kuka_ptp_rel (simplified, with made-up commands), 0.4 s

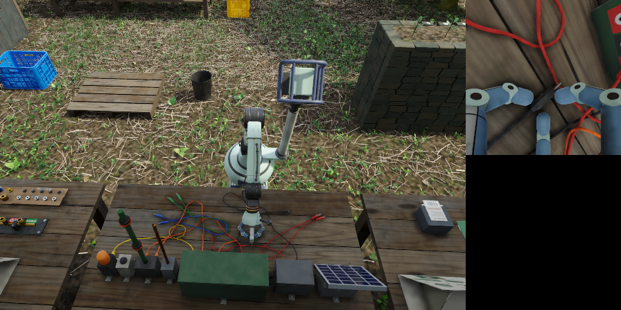R joints 0 4 107 0 23 60, 571 0 7, 52 0 -85, 43 -86 27, 31, tips 0 -23 132, 21 12 133, -20 11 132. Torso joints 26. Base. Camera 1264 -61 1359, -67 -2 -74, -4 100 0

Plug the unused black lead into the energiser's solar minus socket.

PTP_REL {A1 0.09, A2 -0.70, A3 0.34, A4 0.19, A5 0.34, A6 -0.23}
GRIP(38.2)
SET_thumb({thumb_x 0.0, thumb_y -1.1, thumb_z 0.8})
SET_middle({middle_x -1.1, middle_y 1.0, middle_z -0.1})
